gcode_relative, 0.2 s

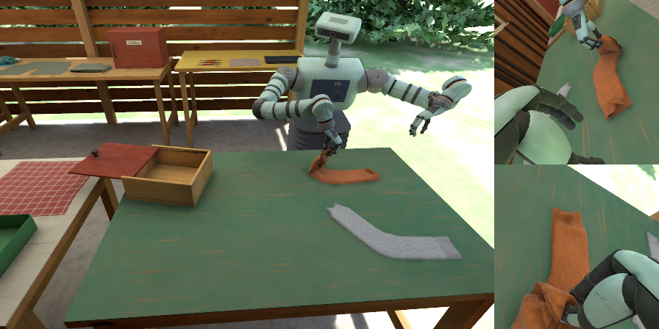R 560 -66 88, -12 -19 -97, 49 84 -23, 0, tips 11 27 105, 14 40 104, 3 40 105. L 539 274 183, 4 -8 -100, -47 88 -9, 46, tips 13 -10 104, 18 -68 105, 3 -69 105. Base. Camera 1553 -353 670, -84 -4 -55, -5 100 0

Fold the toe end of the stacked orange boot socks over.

T1 G91 G1 X11.9 Y24.2 Z-12.0 A-3.4 B2.2 C2.3 S0.0
T2 G91 G1 X0.0 Y0.4 Z-0.1 A0.0 B0.0 C0.0 S45.9
